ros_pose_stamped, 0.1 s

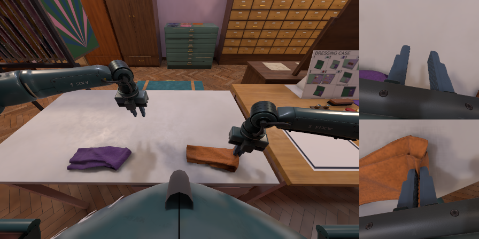R 356 -234 856, 0 0 -100, -31 -95 0, 5. L 515 183 924, 17 0 -99, -1 -100 0, 28. Base. Head 0 45. Camera 111 0 1293, 71 0 -71, 0 -100 0
right_pose: {position: {x: 0.3562, y: -0.2339, z: 0.8562}, orientation: {x: -0.988, y: 0.155, z: 0.001, w: 0.001}}
right_gripper: {position: 0.0051}
left_pose: {position: {x: 0.5153, y: 0.1826, z: 0.9244}, orientation: {x: -0.996, y: 0.006, z: -0.085, w: 0.000}}
left_gripper: {position: 0.0279}
base: {forward: 0.0000, left: 0.0000, turn_left: 0.000}
head: {pan: -0.002, tilt: 0.787}

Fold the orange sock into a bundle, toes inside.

right_pose: {position: {x: 0.3485, y: -0.2497, z: 0.8347}, orientation: {x: -0.988, y: 0.154, z: 0.001, w: 0.000}}
right_gripper: {position: 0.0000}
left_pose: {position: {x: 0.5152, y: 0.1828, z: 0.9243}, orientation: {x: -0.996, y: 0.006, z: -0.085, w: 0.001}}
base: {forward: -0.0001, left: -0.0001, turn_left: 0.000}
